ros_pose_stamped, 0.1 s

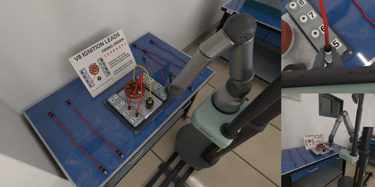R 348 195 912, 47 -31 -83, -54 -84 0, 15. Base. Camera 12 725 1768, 41 -39 -82, -69 -72 0
pose: {position: {x: 0.3479, y: 0.1948, z: 0.9124}, orientation: {x: 0.917, y: -0.268, z: 0.283, w: 0.084}}
gripper: {position: 0.0153}
base: {forward: 0.0000, left: 0.0000, turn_left: 0.000}

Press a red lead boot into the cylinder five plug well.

pose: {position: {x: 0.3494, y: 0.1935, z: 0.9064}, orientation: {x: 0.917, y: -0.269, z: 0.283, w: 0.084}}
gripper: {position: 0.0004}
base: {forward: 0.0000, left: 0.0002, turn_left: 0.000}
